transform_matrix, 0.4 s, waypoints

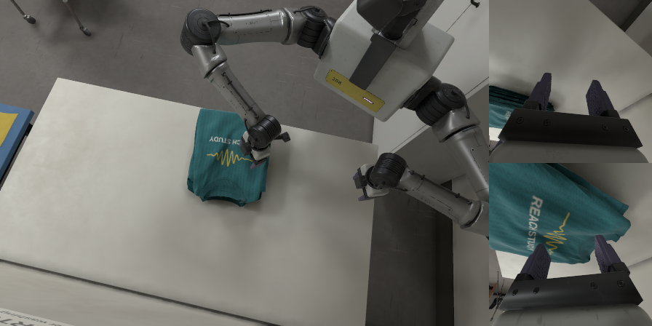R 454 -155 172, 14 -13 -98, 43 90 -6, 76. L 332 204 200, 0 0 -100, 71 70 0, 60. Base. Camera 787 30 1138, -29 -18 -94, -60 80 3
right matrix: -0.893 0.429 0.136 0.454 0.414 0.901 -0.127 -0.155 -0.178 -0.057 -0.982 0.172; gripper: 0.076
left matrix: -0.702 0.712 0.001 0.332 0.712 0.702 0.001 0.204 0.000 0.001 -1.000 0.200; gripper: 0.060
base: 0.000 0.000 0.000

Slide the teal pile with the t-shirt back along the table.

right matrix: -0.779 0.611 0.139 0.412 0.589 0.790 -0.168 -0.119 -0.213 -0.049 -0.976 0.165; gripper: 0.082
left matrix: -0.702 0.712 0.001 0.333 0.712 0.702 0.001 0.204 0.000 0.002 -1.000 0.200
